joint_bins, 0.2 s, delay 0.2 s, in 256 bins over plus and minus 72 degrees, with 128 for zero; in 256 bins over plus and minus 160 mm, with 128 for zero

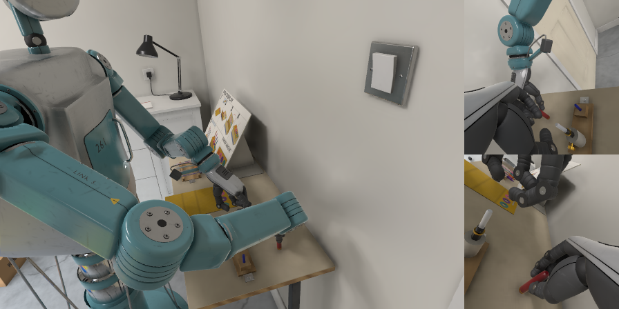R joints 65 28 -81 64 105 -43 -59, 542 -105 795, 2 8 -100, 27 96 9, 5, tips 15 37 124, 24 57 126, 6 56 125. L joints 34 6 -56 105 9 -78 28, 427 -67 865, 6 -4 -100, -82 57 -7, 11, tips 17 -28 106, 17 -66 108, 6 -44 74. Torso joints 323. Base. Camera 401 -644 1353, 6 88 -47, 99 -11 -8

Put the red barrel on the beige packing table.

128 128 128 128 128 128 128 0 128 128 128 128 128 128 128 128 128 126 128 127 123 126 134 128 31 128 128 128 128 128 128 128 128 128 128 128 128 128
